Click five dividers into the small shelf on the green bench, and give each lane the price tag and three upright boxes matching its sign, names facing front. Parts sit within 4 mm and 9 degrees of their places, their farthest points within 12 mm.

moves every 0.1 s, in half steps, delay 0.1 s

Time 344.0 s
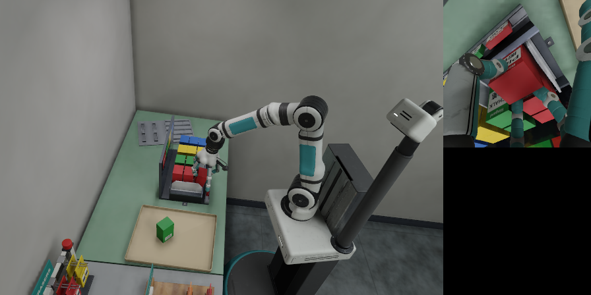C540 R513763514482598501402482506049t500466647i602467638m518526647r481527647l397466637e596640475

Rt500499500m501501500r498501500
Rt500497500m503502500r497503500
R502498499501500504500t500497500m503503500
R501496502502498508500m502502500
R502494501500498508500i501500500r500500499l499500499
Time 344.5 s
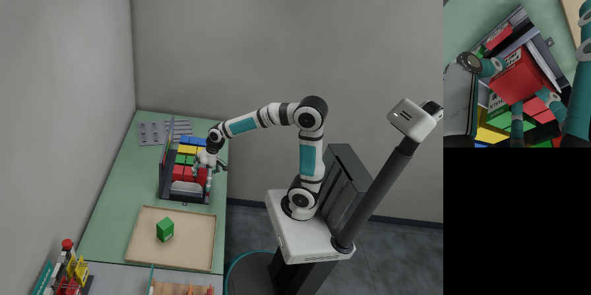C540 R513763513481598501402481506055t500464647i602467638m520528647r479529647l398466638e596640475

R501494502500498508500i501499499r500499500
R494494502501498510500i502499499l498500498
R488496501501500510500i505498496m501501499l494498495
R486496502500500508500t500501499i507498494l492498494
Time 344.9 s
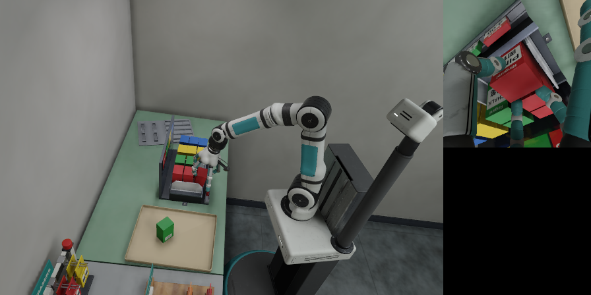C540 R512762514475597501403475505057t500463647i603466637m521529647r478529646l397467637e599640474

R487496499500500506500i506498495l493498495
R490496501500500506500
R490498501r500501500
Rl499499499
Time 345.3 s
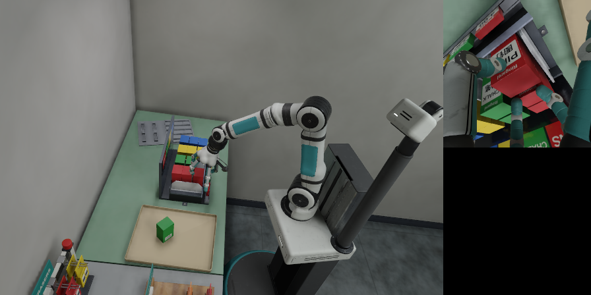C540 R509762514470595501405470505056t500464646i611464631m521529646r478529647l390464632e598640474

R498496501l498499498
R506482500r500501500
R512468497t500499500r500502500
R510458491502494499500i501500499r500501500l498499498
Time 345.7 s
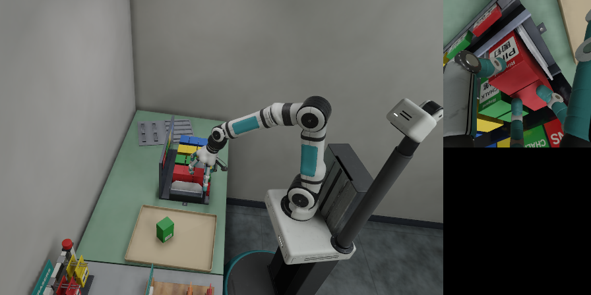C540 R508760514469595501405469505057t500464646i611464631m522530646r478529646l390464631e599639473

R501456481504486499500
R486464456509470495500i502500498
R473474433514452492500i503499497
R465480418518436491500l499500499
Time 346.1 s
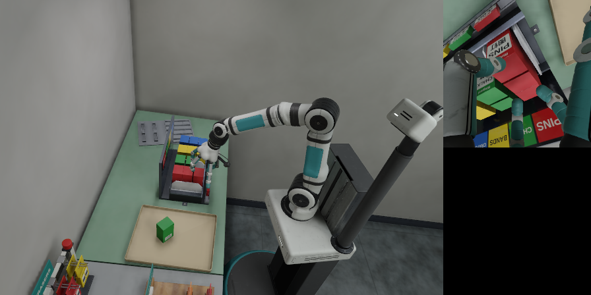C540 R508751507471596501405472488058t500463646i610464632m522530646r479530646l388463630e604638469

R464482415520426488500
R466486416518422489500
R467490420516422489500l498500498
R469494426514424490500
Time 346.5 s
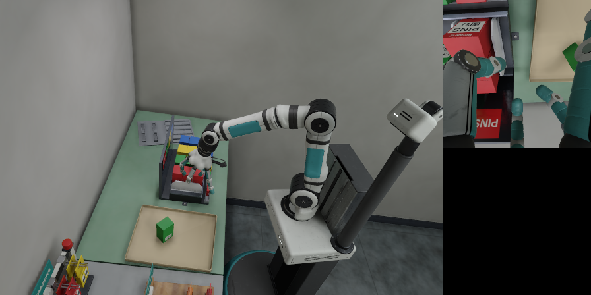C540 R501748491478597502420482443058t500463646i611464631m522530646r479530646l389464631e602639468

R469496428514424490500
R469500428511422489500l497499497
R468502428509422489500
R468508430507422490500
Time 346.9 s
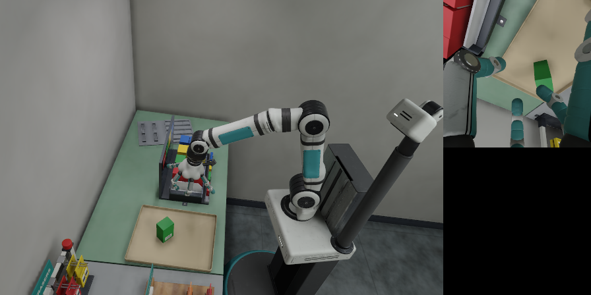C540 R494748475485599501463496407058t500463646i611464630m522530646r479530646l389464631e594640466

R466516431507422490500
R463530434506420490500
R461542436504420491500
R461556442502424491500
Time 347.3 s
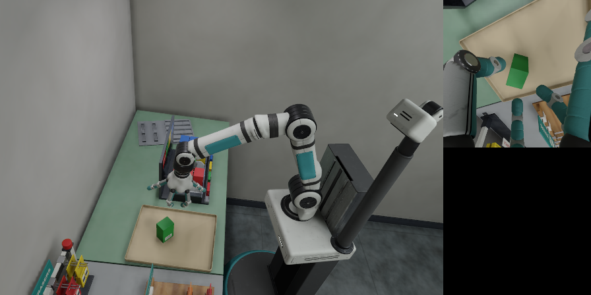C540 R487752460493600501520502402058t500463646i611464630m522530646r479530646l388464630e582644463

R465566449502430491500
R476564467500444494500
R489550482499462496500
R499526496498482501500
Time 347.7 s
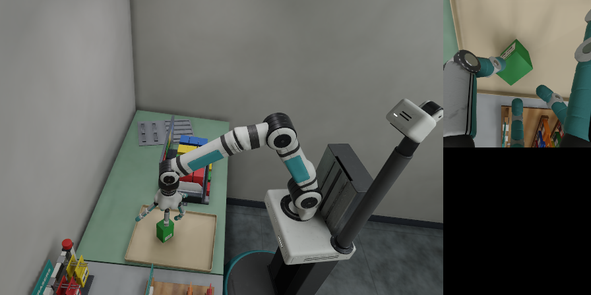C540 R479765449500600501565501424058t500463646i611464630m522530646r479530646l388464630e568651459

hold
R502498501
R501500502500500500500
R501500502
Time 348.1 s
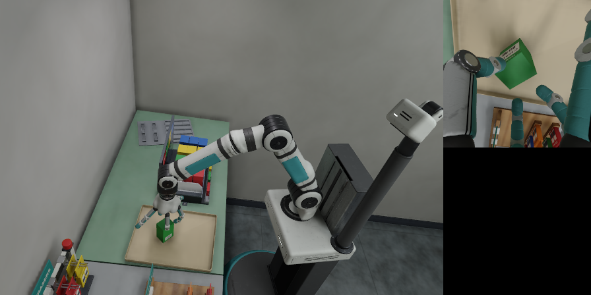C540 R479768448500600500571500430058t500463646i611464630m522530646r479530646l388464630e566653459

R501502502
R500514500
R500530500
R500538500
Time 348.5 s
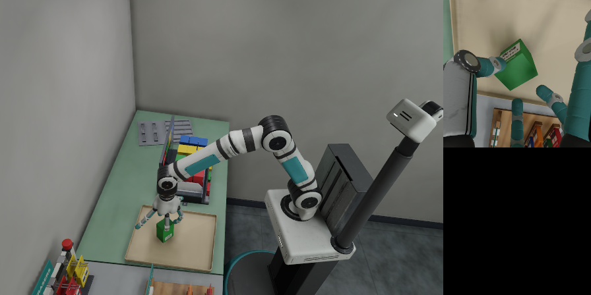C540 R479770448500600500572500430058t500463646i611464630m522530646r479530646l388464630e565653458

R500534500t500501500i501500499m499499500r501499500l499499499
R502522501t500505500m498497500r502496500
R502508501
Rt500505500i502499498m498497500r502496500
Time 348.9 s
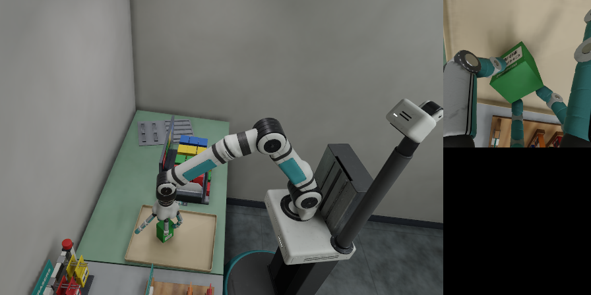C540 R478777448500600500572500430055t500464646i611464631m521529646r479529646l388464630e562656458

Rt500502500m498497500r503496500
Rt500499500m497497500r500501500
Rt500503499i501500499m499499499r501498499l501500501
Ri499501501l502501502
Rt500505498i498501502r502498499l503501503
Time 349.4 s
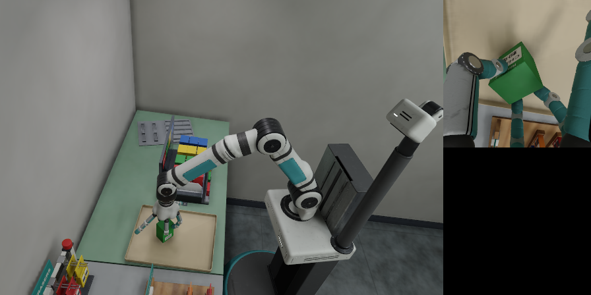C540 R478777448500600500572500430050t500466647i612464630m519526647r481527647l387463629e561656458

Rt500504499i498501502m500498500l504501503
Rt500503499l503501503
Ri499500501r501497499
Rm499498499l503501502
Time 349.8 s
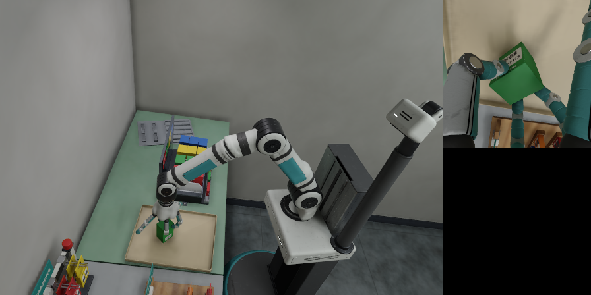C540 R478777448500600500572500430049t500468646i609465633m520527646r481527646l392464633e561656458

R503498503l501501501
hold
R503496503l502501502
Rl502501501
Rr500497499l501500500
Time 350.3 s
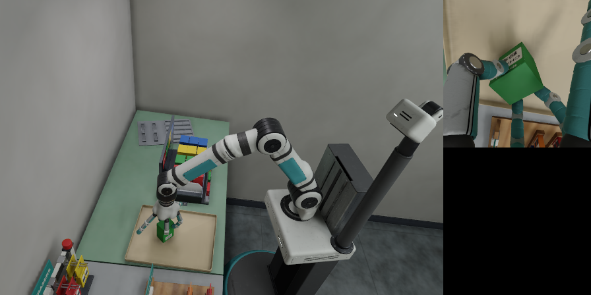C540 R479777448500600500572500430049t500468646i608465634m519527646r481527646l394466635e562656458

R502498501
R502486501500502500500t500506498i499500501m498496499r502495499l502500501
R503462503500508500500t500509497i496501503m496493498r504493498l505502504
R508436514499518502500i495502504l506502504
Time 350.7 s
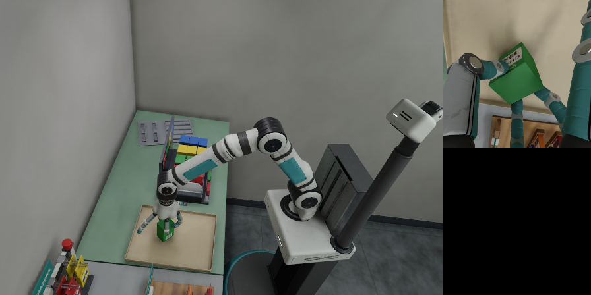C540 R479776448500600500571500429048t500468646i608465634m519527646r481526646l395466636e562655458

R518416528499532502500t500509497i495502504l506502504
R530412548499544502500i494502504l507502504
R539420566499552504500l507502504
R547436580499558504500i496501503l506502504
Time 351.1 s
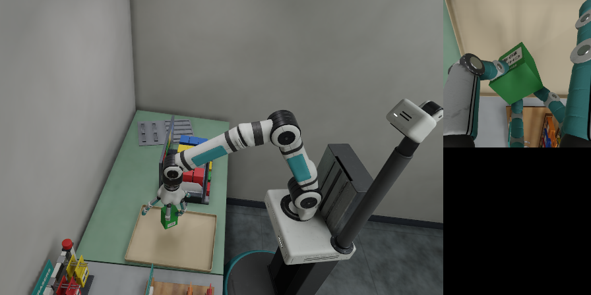C540 R483759455498600500550501414047t500469646i601467639m519526646r482526646l403468641e572649461

R549446586499562504500i495501503l505502503
R550452590497566505500i496501502l505502503
R549454592497570505500i499500500
R547454593495572505500i499501501
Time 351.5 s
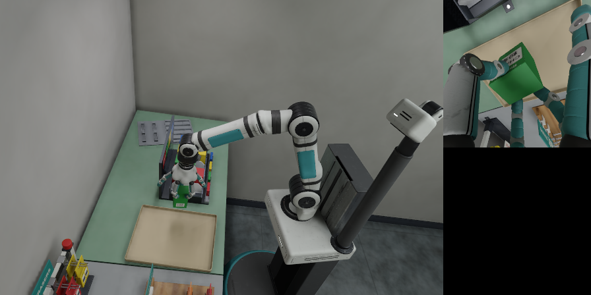C540 R493748473493600500505500400047t500469646i595469643m519526646r482526646l409471644e587642466

R544452592495572504500i497501502
R542450592495572504500
R540450593495572505500i499500500
R539450595493572506500
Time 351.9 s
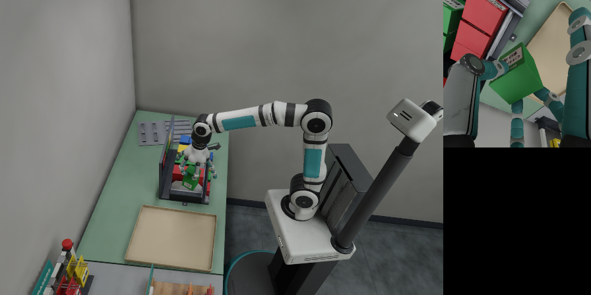C540 R502738493490599500453495412047t500469646i593470644m519526646r482526646l411471645e599639468

R537450596491570507500i500500499
R536458598491568505500i498501501
R536468600491568505500i497501502m498493497
R533490597493562504500i496501502
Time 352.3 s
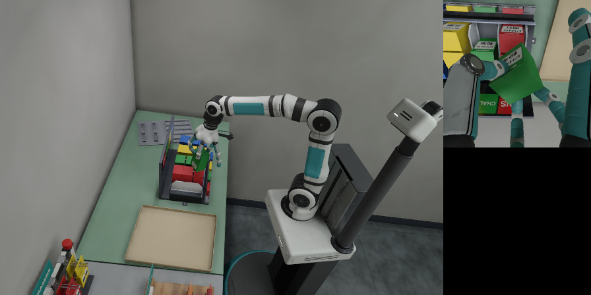C540 R510728513485599500416487447047t500469646i593470644m519526646r482526646l411471645e606638469

R529516588493556504500
R521550569493550504500i499500500m497494498
R515578548493546504500i499500500
R509582526495540504500
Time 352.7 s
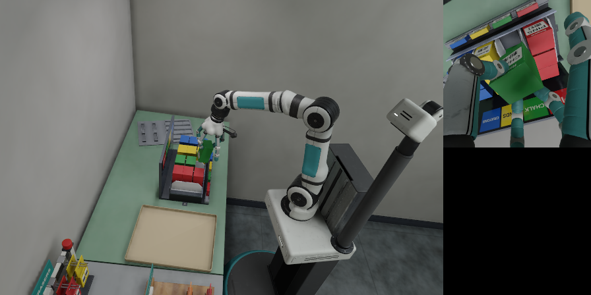C540 R515734530482598500403482485047t500468647i589471645m519525646r482526646l411471645e604639473

R506566513496530501500
R504542505498516501500
hold
hold
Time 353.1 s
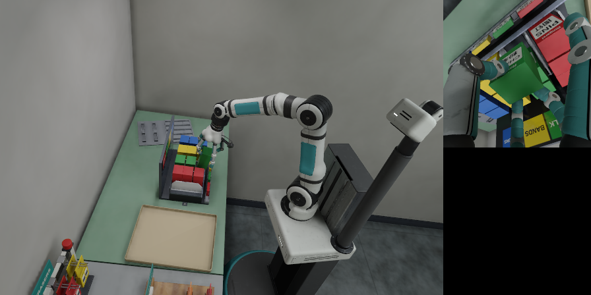C540 R516747533481598501402481504047t500468647i588471645m519526646r482526646l411471645e600640477

R501498498501500502500
Rr502493498
hold
R498508501t500507497m498495498r501494498
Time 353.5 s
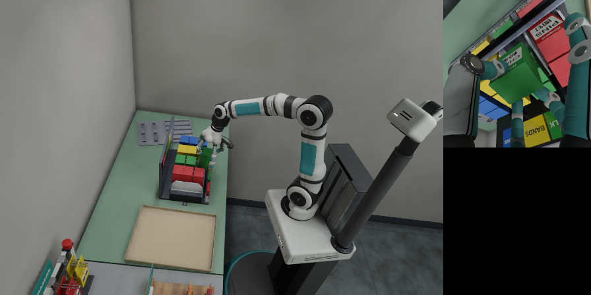C540 R516747533480598501402480504047t500468647i588471645m519526646r482525647l411471645e600640477

R494528500t500506498i501500500m499496499r501495498
R491544496499502498500t500505498i503499499m500497499r500496498l498499498
R489546497t500504498i505499497r500497499l495498497
R489540499i507498496m500498499l493498496
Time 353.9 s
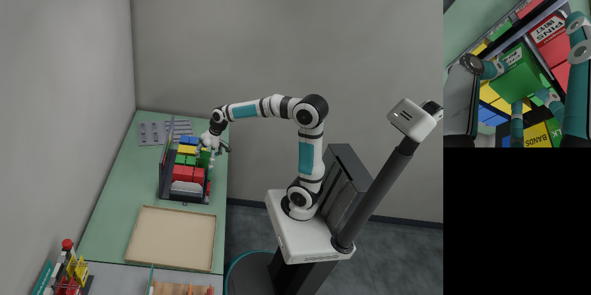C540 R514754533481598501402481505048t500468647i590470645m519526646r481525646l410471645e597641479

R494532500t500504499i507498496r500498500l492497496
R498520501i507498496m501498500l493498496
R500508500i506498497l495498497
R502504499t500504499i505499497m501498500l496499497
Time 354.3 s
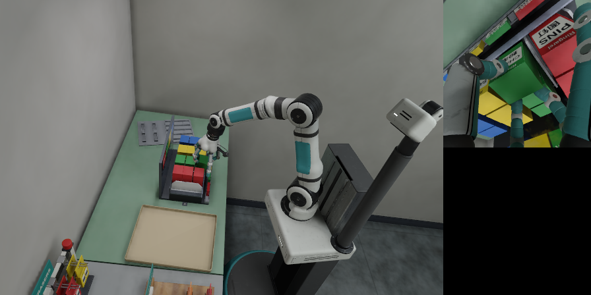C540 R513760533481598501402481505049t500468647i598468640m519526646r481526647l401468640e593642481

R504508499i503499498l496499498
R504512501i502499498l497499498
R504512501
R502508499t500503499i502499499l499500499
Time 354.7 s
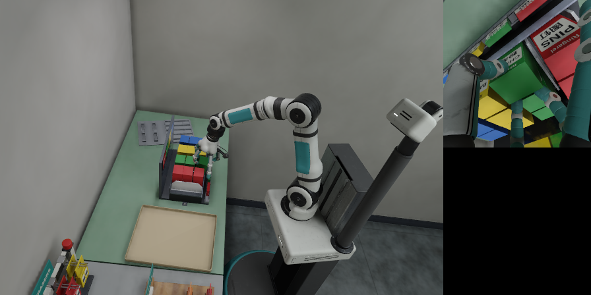C540 R513762533481598501402481505049t500468647i602467638m520526646r481526647l397467637e592642482

hold
R502500499
Ri501500499
Ri503499498
Rt500502500i502500499m500499500r500499500
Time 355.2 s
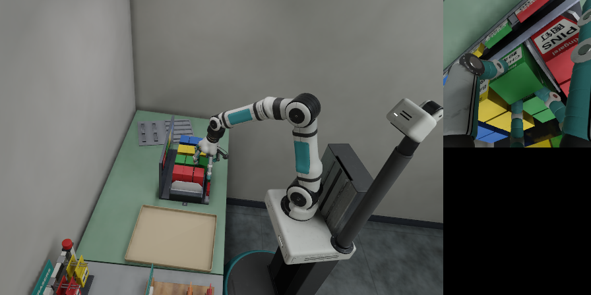C540 R513763533481598501402481505049t500468647i604466637m520526646r481526647l396467637e591643482

R504500499t500501500i499500501m499500500r500499500
Rt500499500m500501500r499500500
Rm501501500r499501500
Rt500498500m502501500
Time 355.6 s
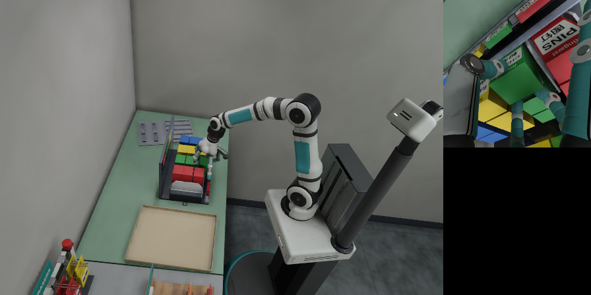C540 R513763532481598501402481505050t500467647i605466636m519527647r481527647l396467637e592643482

Rm502501500r499501500
R502498501501500502500t500497500m502502500r498502500
R502494501502500506500m501501500
R502492501500500508500
R502492499500498508500
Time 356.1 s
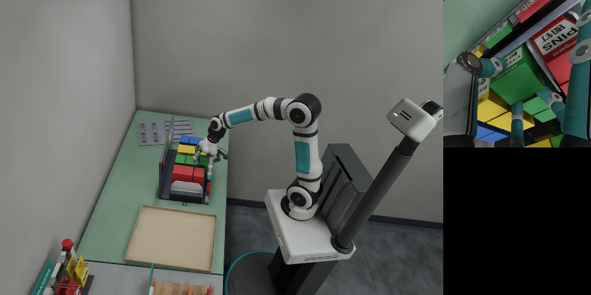C540 R513763533479598501402479505056t500464647i604466637m521529647r479529647l396467637e592642482

R498494501500498508500
R490496501500500508500
R487496499500500508500
R487496499500500508500i501500499l499500499
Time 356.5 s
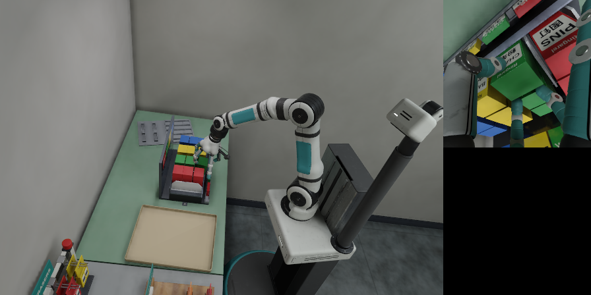C540 R512762533474596501404474505057t500463647i604466637m521529647r479529647l396467637e594642481

R488496501500500506500
R490498501
R492498500501500502500i503499497l498499499
Rl495498497
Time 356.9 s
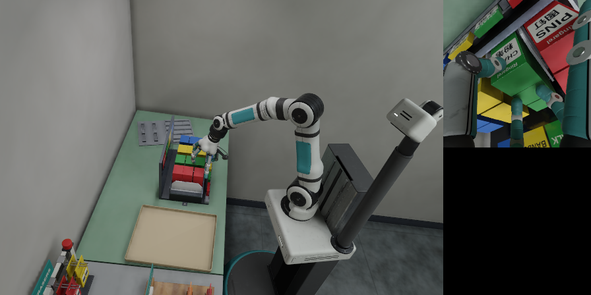C540 R509761533470595501405470505057t500463647i602467638m522529647r478529647l395467636e593642481

R504490499l495498496
R510476499i504499497
R512458499i505499496
R510440499i510497491l498499498
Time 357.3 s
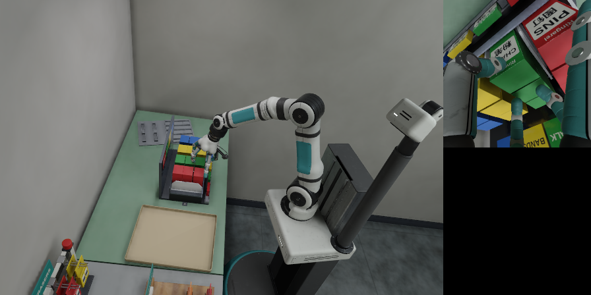C540 R510759533469595502405469505057t500463647i602467638m522529647r478529647l392465634e595641480

R518434499i509497493l495498495
R535440499
R558450498i506498494
R578458497i503499497l495498495
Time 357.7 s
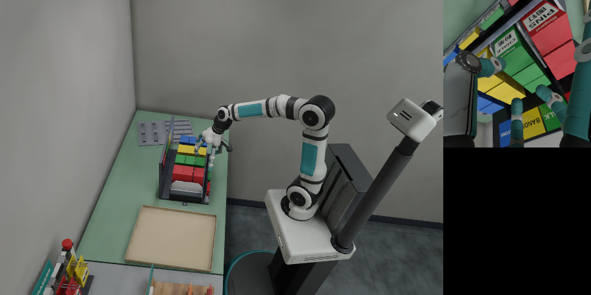C540 R515746533469595502405469504057t500463647i610464632m522529647r478529647l392465634e606638473

R580466496
R563476497
R539486498l498499498
R515494500l498499498
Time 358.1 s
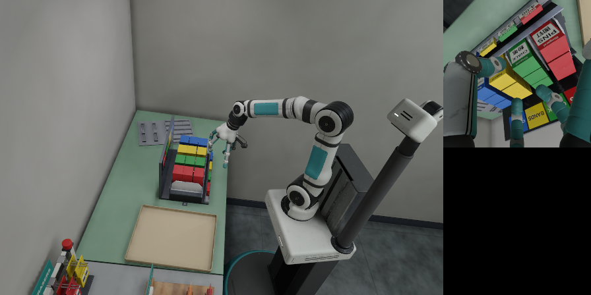C540 R529740532468595502405468505057t500463647i613463629m522529647r478529647l391464633e614638466

R502498501
Rl496499496
hold
hold
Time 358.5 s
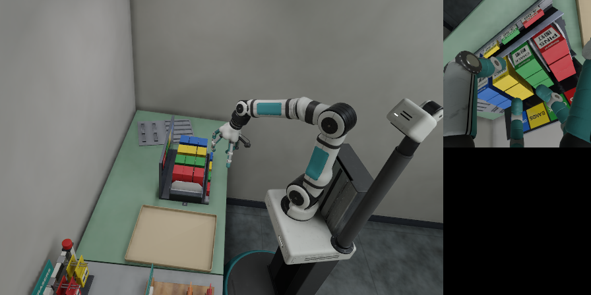C540 R531739532469595502405469504057t500463647i613463629m522529647r478529647l392465633e615638464

Rl498500498
R499500498
Rl495499496
R500500500
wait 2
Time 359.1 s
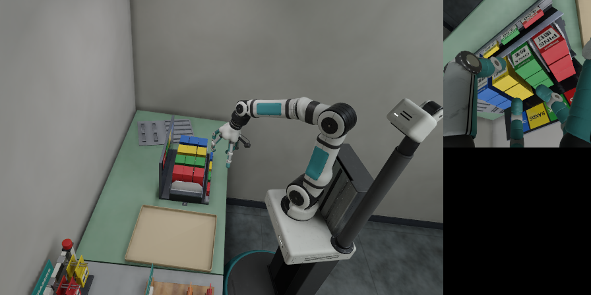C540 R531739532469595502405469504057t500463647i613463629m522529647r478529647l391465632e615638465

hold
Rl498499498
hold
hold
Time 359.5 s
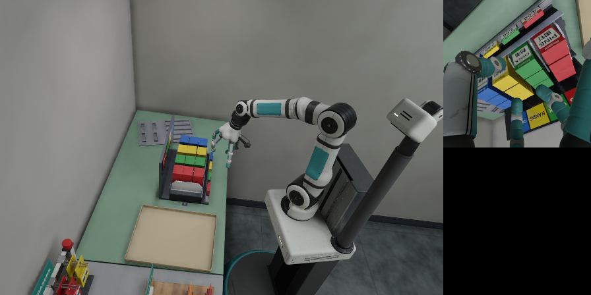C540 R531739532469595502405469504057t500463647i613463629m522529647r478529647l388464630e615638465

hold
hold
hold
hold
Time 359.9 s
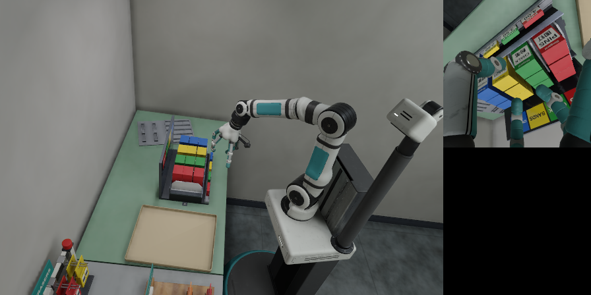C540 R531739532469595502405469504057t500463647i613463629m522529647r478529647l387463629e615638465

done
